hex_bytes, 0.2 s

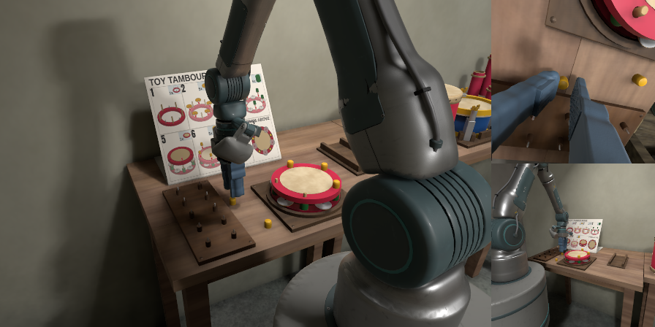R -27 450 699, 5 99 -10, 43 -11 -90, 19. Camera 491, -1 48 88, 100 1 0

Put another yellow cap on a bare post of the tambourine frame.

7B77DA83B800800800CA0
